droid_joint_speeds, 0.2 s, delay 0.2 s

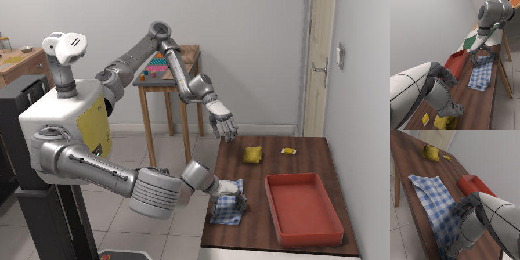R joints 83 47 -111 121 22 -48 94, 562 -28 796, 1 1 -100, 84 54 1, 77, tips 10 0 132, 25 95 135, 7 91 135, -11 92 131. L joints 93 92 -118 136 34 -16 56, 529 244 932, 13 -12 -98, -70 70 -18, 54, tips 13 -16 134, 24 -86 136, 6 -86 135, -11 -87 131. Torso joints 649. Base. Camera 670 -1062 1681, -17 86 -47, 99 15 -8

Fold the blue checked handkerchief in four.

[-0.02, 0.02, 0.00, 0.04, -0.03, -0.02, 0.01, 0.09, 0.007, 0.067, 0.022, 0.000, 0.000, 0.000, -0.005, 0.008, 0.000, 0.000, 0.000, 0.000, 0.00, 0.00, 0.00, 0.00, 0.00, 0.00, 0.00, 0.48, 0.000, 0.000, 0.000, 0.000, 0.000, 0.000, 0.000, 0.000, 0.000, 0.000, 0.000, 0.000, 0.000, 0.000, 0.000, 0.00]
